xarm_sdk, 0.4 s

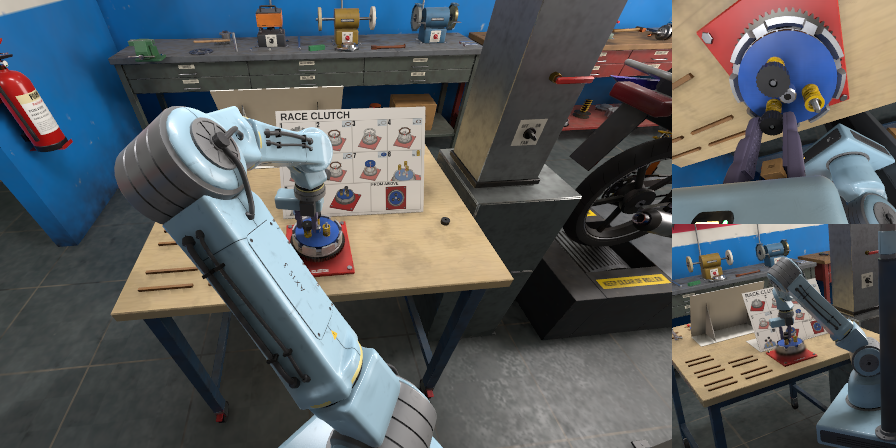R 470 -187 107, 0 0 -100, -73 -68 0, 24. Head -40 42. Camera 4 131 610, 57 -48 -67, -64 -76 0
arm.set_servo_cartesian([469.7, -186.5, 106.9, -180.0, -0.1, -46.8])
arm.set_gripper_position(285)
head.move(-40.1, 42.0)

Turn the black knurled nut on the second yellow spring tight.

arm.set_servo_cartesian([467.8, -184.1, 106.9, -180.4, -0.2, -60.7])
arm.set_gripper_position(172)
head.move(-40.0, 42.0)
